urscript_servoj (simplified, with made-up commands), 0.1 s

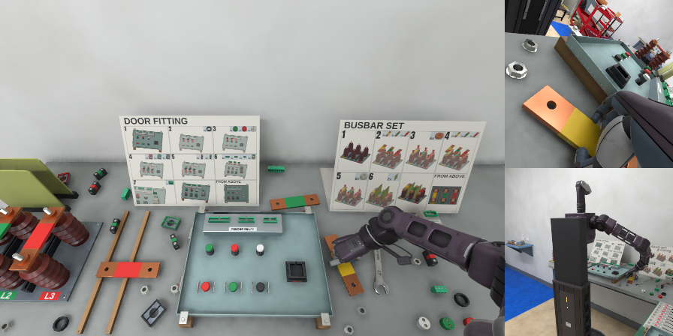R joints 28 59 -65 72 115 -56 -110, 343 -305 5, 0 -1 -100, -9 100 -1, 22, tips 13 15 91, 14 62 92, 5 37 56, -8 34 51, -18 33 46. Torso joints 816. Base. Head -9 49. Camera 128 -16 714, 65 -10 -75, -15 -99 0
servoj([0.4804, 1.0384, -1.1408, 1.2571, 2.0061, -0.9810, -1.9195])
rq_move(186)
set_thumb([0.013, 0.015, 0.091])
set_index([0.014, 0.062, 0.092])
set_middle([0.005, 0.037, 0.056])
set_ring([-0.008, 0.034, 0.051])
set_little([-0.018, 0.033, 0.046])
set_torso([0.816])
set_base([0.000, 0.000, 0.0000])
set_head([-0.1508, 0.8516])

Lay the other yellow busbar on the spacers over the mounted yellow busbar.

servoj([0.4906, 1.0944, -1.1341, 1.3486, 1.9983, -0.9834, -1.8623])
rq_move(233)
set_thumb([0.014, 0.031, 0.087])
set_index([0.016, 0.046, 0.085])
set_middle([0.005, 0.037, 0.055])
set_ring([-0.008, 0.034, 0.050])
set_little([-0.018, 0.034, 0.044])
set_base([0.000, 0.000, -0.0002])
